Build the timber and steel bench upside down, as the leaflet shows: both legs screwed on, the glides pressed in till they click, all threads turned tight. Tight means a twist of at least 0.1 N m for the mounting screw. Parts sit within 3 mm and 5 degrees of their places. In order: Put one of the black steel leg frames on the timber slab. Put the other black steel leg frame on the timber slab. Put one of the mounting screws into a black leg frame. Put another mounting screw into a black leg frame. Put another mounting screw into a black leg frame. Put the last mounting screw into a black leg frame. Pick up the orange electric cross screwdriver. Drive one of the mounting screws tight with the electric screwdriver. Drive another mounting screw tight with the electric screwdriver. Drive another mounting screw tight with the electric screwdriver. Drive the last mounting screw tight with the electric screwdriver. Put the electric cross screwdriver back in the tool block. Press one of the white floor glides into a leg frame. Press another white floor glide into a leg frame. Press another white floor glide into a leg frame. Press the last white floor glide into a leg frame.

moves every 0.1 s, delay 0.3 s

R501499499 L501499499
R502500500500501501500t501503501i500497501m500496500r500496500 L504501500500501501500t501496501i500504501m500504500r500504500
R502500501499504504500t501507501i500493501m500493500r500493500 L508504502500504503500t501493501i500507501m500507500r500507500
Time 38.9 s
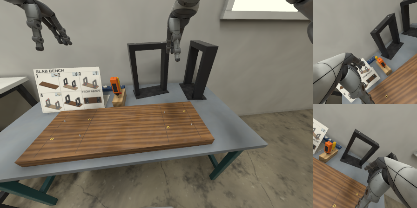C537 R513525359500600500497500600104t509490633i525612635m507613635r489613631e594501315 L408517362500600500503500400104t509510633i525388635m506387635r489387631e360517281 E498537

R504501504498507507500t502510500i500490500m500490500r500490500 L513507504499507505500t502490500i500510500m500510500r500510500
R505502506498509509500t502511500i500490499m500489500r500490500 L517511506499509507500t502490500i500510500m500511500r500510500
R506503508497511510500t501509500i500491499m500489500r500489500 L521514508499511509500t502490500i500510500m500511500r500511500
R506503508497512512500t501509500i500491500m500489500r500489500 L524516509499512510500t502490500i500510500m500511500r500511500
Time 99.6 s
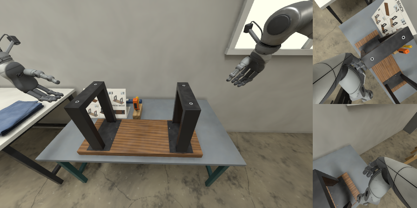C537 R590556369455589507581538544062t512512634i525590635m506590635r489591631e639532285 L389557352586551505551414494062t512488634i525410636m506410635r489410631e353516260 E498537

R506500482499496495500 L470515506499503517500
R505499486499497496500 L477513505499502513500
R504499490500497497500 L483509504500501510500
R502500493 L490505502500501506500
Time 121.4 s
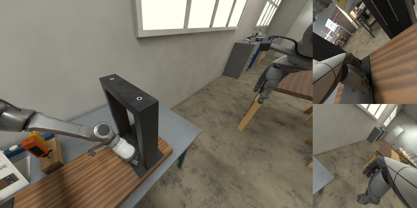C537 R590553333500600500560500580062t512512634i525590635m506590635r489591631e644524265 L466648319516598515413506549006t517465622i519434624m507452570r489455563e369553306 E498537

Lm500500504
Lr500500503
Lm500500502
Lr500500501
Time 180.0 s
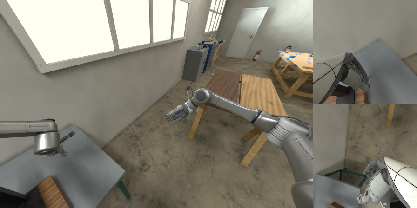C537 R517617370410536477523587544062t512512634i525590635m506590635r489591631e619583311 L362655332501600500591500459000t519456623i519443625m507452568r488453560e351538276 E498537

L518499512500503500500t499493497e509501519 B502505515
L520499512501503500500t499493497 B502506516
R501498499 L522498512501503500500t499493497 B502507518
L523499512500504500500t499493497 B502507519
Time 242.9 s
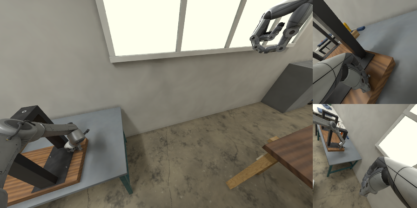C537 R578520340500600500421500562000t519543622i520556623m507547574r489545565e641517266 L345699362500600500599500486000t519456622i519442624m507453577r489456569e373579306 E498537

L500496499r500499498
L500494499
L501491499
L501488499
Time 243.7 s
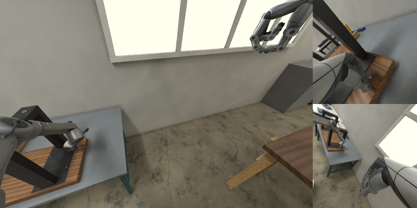C537 R578520340500600500421500562000t519543622i520556623m507547574r489545565e641517266 L345695362500600500599500486000t519456622i519442624m507453573r489455565e371574306 E498537

L500496499t500496499i500503498
Li501504498m500499499r500500499
Lt500495499m500499498r500499498
Lt500495498i501505498m500499497r500499498
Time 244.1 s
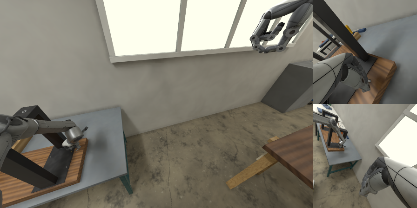C537 R578520340500600500421500562000t519543622i520556623m507547574r489545565e641517266 L344692362500600500599500486000t519456622i519443624m507453573r489455565e370572305 E498537

Lt500497499i500503499m500500497r500499498
L500499499500501500500t500498499i500502499m500500499r500500499
L500500498500504501500t500503499i500498499m500501503r500501503
L500501497501508502500t499507500i500493500m499501505r500501506
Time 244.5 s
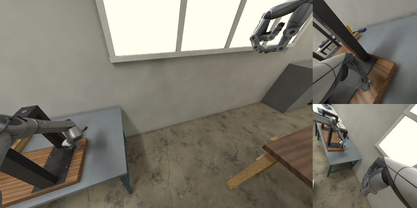C537 R578520340500600500421500562000t519543622i520556623m507547574r489545565e641517266 L345691362500600500599500486000t519455622i520443624m507452571r489454563e370572305 E498537

L499502497501511502500t499508500i499492500m499501509r500501506
L499503497501513503500r500501506
L499503496501513503500i499498500m500500505r500501504
L499503496501513503500
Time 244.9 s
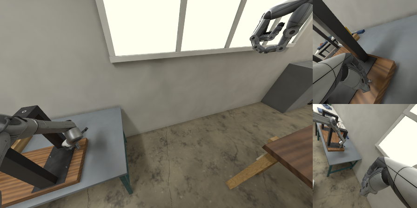C537 R578520340500600500421500562000t519543622i520556623m507547574r489545565e641517266 L344692361498600501598502478000t518459622i519438623m507453574r489455567e370571305 E498537

L499503496502513503500
L499503496502512503500
Rt500503500 L499502496501510502500
L499502497501507502500
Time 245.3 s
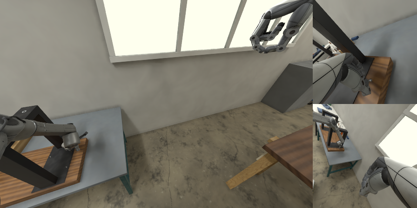C537 R578520340500600500421500562000t519543622i520556623m507547574r489545565e641517266 L344694361494600503591506460003t517463622i518434624m507454580r489456571e369571304 E498537

L500501498501505501500
L500500498500504501500
hold
hold
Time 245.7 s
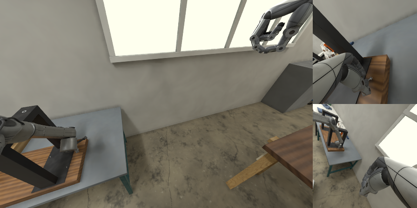C537 R578520340500600500421500562000t519544622i520557623m507547574r489545565e641517266 L343695360492600505585510448003t517463622i518434624m507454580r489456571e368571303 E498537

Rt500502499
hold
L501500499
L500502500
L500504500501500500500
L500505499
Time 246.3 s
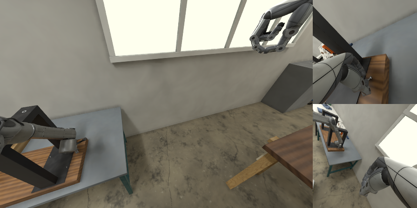C537 R578520340500600500421500562000t519544622i520557623m507547574r489545565e641517266 L343695359491599505583510446003t517463622i518434624m507454580r489456571e368571303 E498537

L500505499
L500503500
L501502500
L501501499
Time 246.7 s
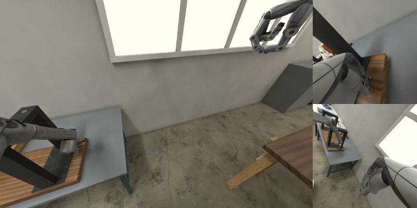C537 R578520340500600500421500562000t519544622i520557623m507547574r489545565e641517266 L343697360491599506583510446003t517463622i518434624m507454580r489456571e368573303 E498537

hold
hold
L500500499
Rt500501499
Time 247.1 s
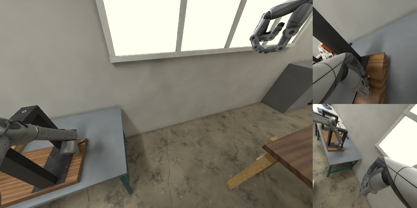C537 R578520340500600500421500562000t519544622i520557623m507547574r489545565e641517266 L343699360491599506583511446003t517463622i518434624m507454580r489456571e369574303 E498537

hold
L500500499
Lt500500501
L500500499500499500500
hold
L500501499
Rt500502499
hold
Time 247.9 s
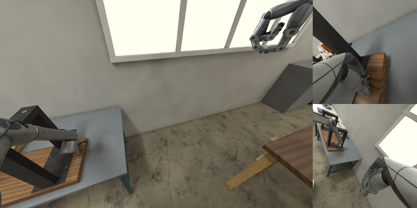C537 R578520340500600500422500562000t519543622i520557623m507547574r489545565e641517267 L343699360491599506584510446003t517463622i518434624m507454580r489456571e369574304 E498537

hold
Lt500497500i500503500
Lt501496500i501504500
Lt501496500i501505500
L500500499t501496501i501505500
Lt500496501i500505500
L500500499t501496500i500505500
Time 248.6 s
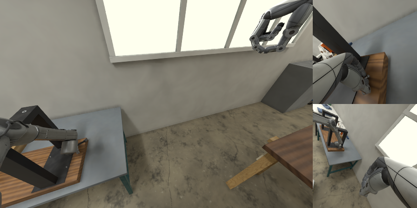C537 R578520340500600500422500562000t519543622i520557623m507547574r489545565e641517267 L343699360491599506584510446000t518460622i519437624m507454580r489456571e369575304 E498537

Lt500499499i500501499
Lt500497498i500503498m500499499r500500499
Lt500495498i501504497m500500497r500500497
Rt500502500 Lt500496499m500500496
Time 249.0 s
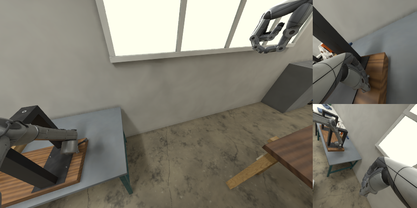C537 R578520340500600500421500562000t519543622i520557623m507547574r489545565e641517267 L343699360491599506584511446000t518457622i519441624m507454580r489456571e369574304 E498537

Lt500496499r500500497
L500500499t500495498i501505498m500500497r500500497
Lt500495498m500500497r500500497
Lt500495498m500500497r500500497
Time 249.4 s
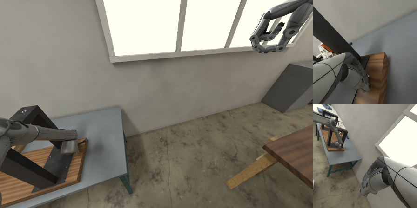C537 R578520340500600500421500562000t519543622i520557623m507547574r489545565e641517267 L343699360491599506584511446000t519456622i520441623m507453576r489456568e369575304 E498537

Lt500495498m500500497r500499497
L500501499
Lt500495498m500500497r500499497
hold
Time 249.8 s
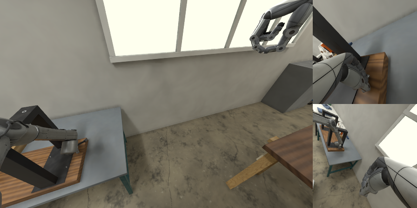C537 R578520340500600500421500562000t518543622i520557623m507547574r489545565e641517267 L343699360491599506584511446000t519456622i520441623m507453572r489456564e369575304 E498537

Lt500495498m500499497r500499498
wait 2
L500499499t500495498m500499499r500499499
hold
L500498499
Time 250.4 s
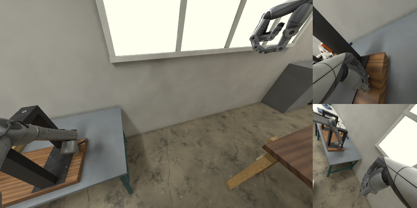C537 R578520340500600500421500562000t518543622i520557623m507547574r489545565e641517267 L343699360491599506584511446000t519456622i520441623m507452568r489454561e369575304 E498537

Rt500503499 L500496499
L500493499
L501492499
L501492499
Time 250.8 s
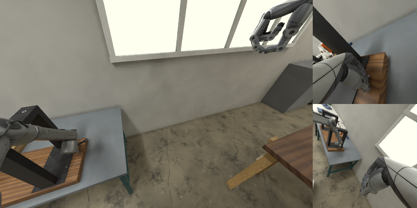C537 R578520340500600500421500562000t519543622i520557623m507547574r489545565e641517266 L343699360491599506584510446000t519456622i520442623m507451568r489453560e369574303 E498537

L500492499
L500493499
L500495499
Rt500502499
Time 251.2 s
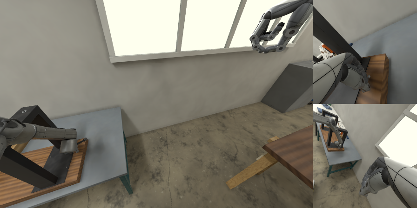C537 R578520340500600500421500562000t519544622i520557623m507547574r489545565e641517266 L343696360491599506584511446000t519456622i520442623m507451568r489453560e368571303 E498537

hold
hold
L504497500
L508495501
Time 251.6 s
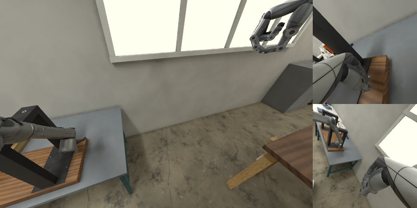C537 R578520340500600500421500562000t519544622i520557623m507547574r489545565e641517266 L343694360491599506584511446000t519456622i520442623m507451568r489453560e367570303 E498537

L512492503
L515489504
L521487505500501499500
L526485506500502499500
L529485504500505499500
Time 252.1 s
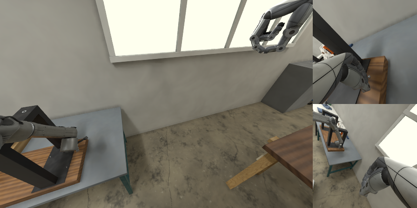C537 R578520340500600500421500562000t519544622i520557623m507547574r489545565e641517266 L347692361491599506584511446000t519456622i520442623m507451568r489453560e368568303 E498537

L530487501499507498500
L528490498499510496500
L526492496499512495500
L525494494499512495500e499489500
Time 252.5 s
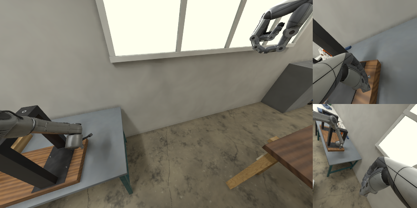C537 R578520340500600500421500562000t519544622i520557623m507547574r489545565e641517266 L358686363493600506581509442000t519456622i520442623m507451568r489453560e368562305 E498537

L524495494499512495500e499492499
L524495494499513495500e498492498
L523495494499512495500e497493498
L520496495499511496500
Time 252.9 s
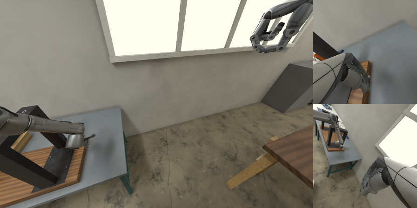C537 R578519340500600500422500562000t519544622i520557623m507547574r489545565e641517267 L369683362500600506571504429000t519456622i520442623m507451568r489453560e367557304 E498537

L517496496499509497500
L513496497499507497500
L509498497499505498500e497501497
L504499498500502499500e496504497
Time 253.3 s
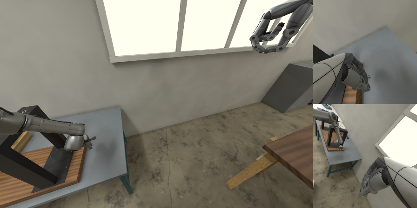C537 R578520340500600500422500562000t519544622i520557623m507547574r489545565e641517267 L379682360507600503557499418000t519456622i520442623m507451568r489453560e366555302 E498537

Le500502500
hold
hold
hold
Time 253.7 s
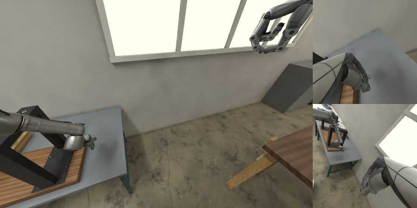C537 R578520340500600500421500562000t519544622i520557623m507547574r489545565e641517266 L382681359509600502553497415000t519456622i520442623m507451568r489453560e364555301 E498537

Rt500501499 L501499499 B501500501
L503499500500501500500 B502499503
L504499501 B503499505
L506499501500502500500 B504498507
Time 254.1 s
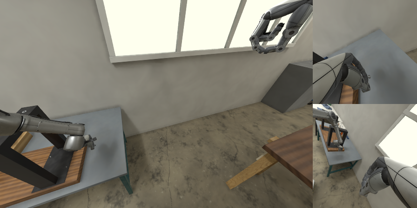C537 R578520340500600500421500562000t519544622i520557623m507547574r489545565e641517267 L382681359509600502553497415000t519456622i520442623m507451568r489453560e364556301 E498537

Rt500502500 L508499501 B505498509
L509499501500502500500 B507497512
L510499502500503500500 B508497514
L511500502500504500500 B509497515
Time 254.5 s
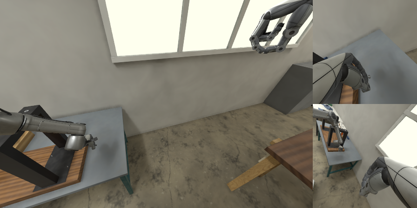C537 R578520340500600500422500562000t518543622i520556623m507547574r489545565e641517267 L385681360509600502551497414000t519456622i520442623m507451568r489453560e365556302 E498537

L513500502500504500500 B510497516
L515499502501503500500 B511496518
L516499502501504499500 B512495520
L516499501500504499500 B512495521
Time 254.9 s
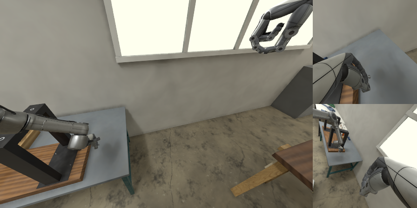C537 R578520340500600500421500562000t518543622i520556623m507547574r489545565e641517267 L389681361509600501546497411000t519456622i520442623m507451568r489453560e367556304 E498537

L517499502500504500500 B513495522
L518499502500504500500 B513495523
L518500501500505500500 B514495524
L519500501500505500500 B514495524
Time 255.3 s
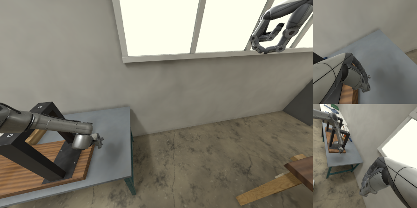C537 R578520340500600500421500562000t518543622i520556623m507547574r489545565e641517266 L396681362510600501541497409000t519456622i520442623m507451568r489453560e369557306 E498537

L519499501500505500500e510500510 B515495524
L519499501500505500500e510500510 B515495524
L519499500500505500500e509500509 B514494524
L518499499500505500500 B514494524
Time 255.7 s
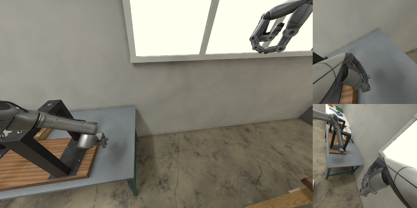C537 R578520340500600500421500562000t518543622i520556623m507547574r489545565e641517266 L405681363509600500534497406000t519456622i520442623m507451568r489453560e372558309 E498537

Rt500502499 L519498499500505500500 B514495524
L518500499500504500500 B514495523
L516500499500504499500 B513495522
L516500498500504499500 B512496521
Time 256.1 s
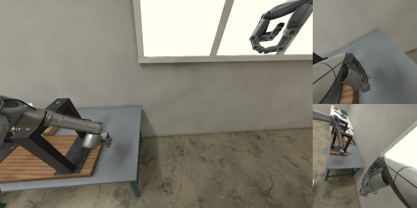C537 R578520340500600500421500562000t518543622i520556623m507547574r489545565e641517266 L413681363509600499527497404000t519456622i520442623m507451568r489453560e375558312 E498537

L515499498500504500500 B511496519
L513499498500504500500 B511496518
L513499498500504500500 B510496517
Rt500502499 L512499498500503500500 B509496515
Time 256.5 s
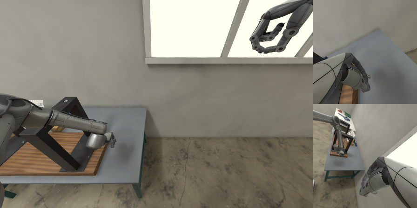C537 R578520340500600500421500562000t519543622i520556623m507547574r489545565e641517266 L420681363509600499522497402000t519456622i520442623m507451568r489453560e378558314 E498537

L510499498501502500500 B508497513
L508499498501502500500 B507498511
L506500498500502500500 B505498509
L505499498 B504498507
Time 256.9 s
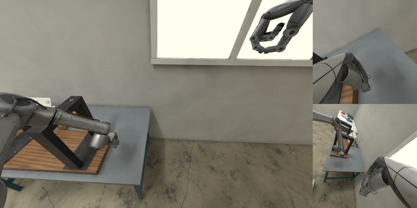C537 R578520340500600500421500562000t519543622i520556623m507547574r489545565e641517266 L425681362509600498517497402000t519456622i520442623m507451568r489453560e379559315 E498537

L504499498500501500500 B503499505
B502499503
hold
hold
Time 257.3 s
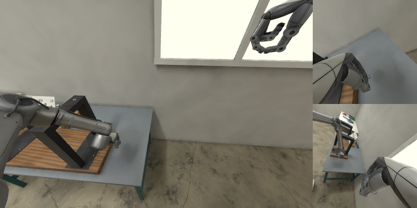C537 R578520340500600500421500562000t519543622i520556623m507547574r489545565e641517266 L428681362509600498515497401000t519456622i520442623m507451568r489453560e380559316 E498537

hold
hold
Rt500500501i500501501m499500502
Rt497487510i498519511m499499516r500500501
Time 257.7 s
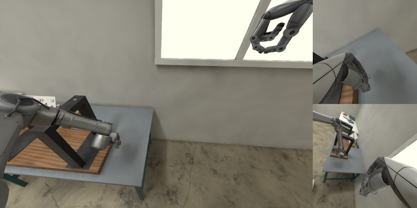C537 R578520340500600500421500562000t519543622i520556623m507547574r489545565e641517266 L428681362509600498515497401000t519456622i520442623m507451568r489453560e380559316 E498537

Rt493466514i499537514m497520547r500499502
Rt492455510i504541510m499546556r500499504
Rt494466503i505532502m498557541r500499505
Rt497478497i506518498m502542514
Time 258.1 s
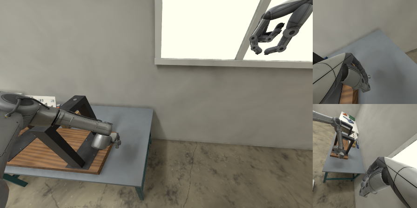C537 R578520340500600500421500562015t515530632i518576635m506547595r489544566e641517266 L428681362509600498515497401000t519456622i520442623m507451568r489453560e380559316 E498537

Rt498489497i503510497m502521501
Rt499493498i502506498m502513500
Ri501504499
Ri500499501
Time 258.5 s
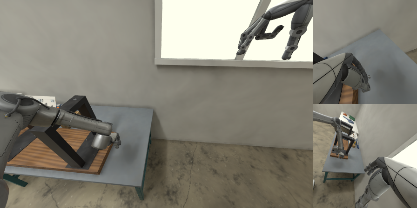C537 R578520340500600500421500562097t509493634i525609636m506605635r489543571e641517266 L428681362509600498515497401000t519456622i520442623m507451568r489453560e380559316 E498537

R499500499t501504501i500495501m500498500
R495505499498502500500t501508501i500491501m500494500
R489511500496504501500t502510501i500491500m500491500
R482519502494506502500t502511500i500491500m500489500
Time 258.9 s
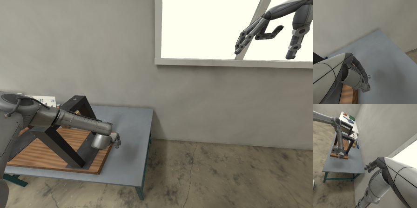C537 R578520340500600500421500562104t509491633i525610636m507612635r489543571e641517266 L428681362509600498515497401000t519456622i520442623m507451568r489453560e380559316 E498537

R476527504492508503500t502510500i500490500m500489500
R472532505490509503500t502510500i500490500m500489500
R470536505488510503500t502510500i500490500m500489500
R469537506488511504500t502511500i500490500m500489500
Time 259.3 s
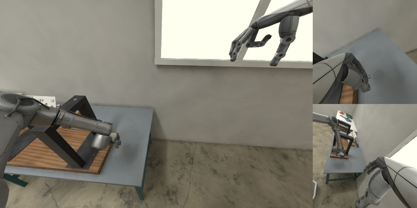C537 R571528341497600491427504568078t511504634i525597636m507599635r489543571e640518269 L428681362509600498515497401000t519456622i520442623m507451568r489453560e380559316 E498537

R468538506488512504500t502510500i500490500m500489500
R468537506488512504500t502509500i500489500m500489500
R469538506488511504500t501509500i500489500m500489500e491505524
R469538506489511504500t501509501i500489500m500489500
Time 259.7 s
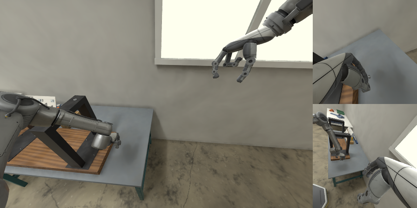C537 R558544344489596474438514578052t513517634i525584636m507585636r489543571e638520278 L428681362509600498515497401000t519456622i520442623m507451568r489453560e381559316 E498537

R469538505489511504500t501509501i500493500
R469538506488512504500t501508500i500494500m500495500
R470538506488512504500t501504500m500496500
R470538506488512503500t500503499i500497499m500498499
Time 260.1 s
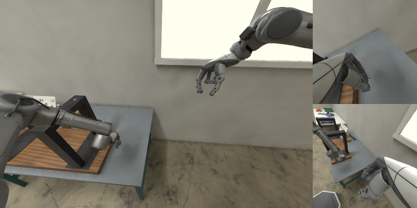C537 R544561346479589460450526583028t515528635i525571636m507572636r489543571e635523288 L428681362509600498515497401000t519456622i520442623m507451568r489453560e381559316 E498537

R469538505488512503500t501507498i500496499m500496499r500500498
R469539505488512504500t500501500i501500500m500499500r499500500
R470539506489512504500r500500501e484518526
R470539506489512504500i500502500r500500501e482518526
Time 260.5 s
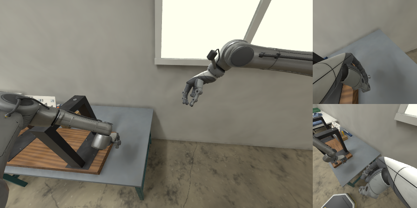C537 R530577348467579448464540584017t516534634i525567635m507568635r489543571e629529300 L428681362509600498515497401000t519456622i520442623m507451568r489453560e381559316 E498537

R470539505488512504500
R470539505488512504500
R470539505488512504500
R470539505488512504500
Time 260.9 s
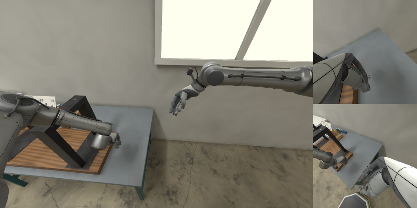C537 R517593351454566441475554580018t516533635i526568635m507568635r489543571e622537310 L428681362509600498515497401000t519456622i520442623m507451568r489453560e381559316 E498537

R470539505488512503500
R470539505488513503500e476527520
R470539505488513504500e476527517
R471539504488512504500
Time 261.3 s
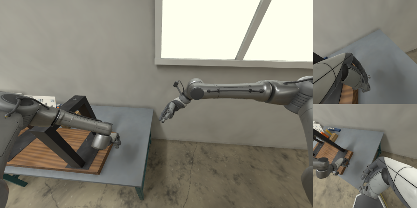C537 R503610353440552439485568572019t516533635i525568635m507568635r489543571e614549320 L428681362509600498515497401000t519456622i520442623m507451568r489453560e381559316 E498537

R471539504488512503500
R471538505488513503500
R471539505488513504500
R471539504488513504500
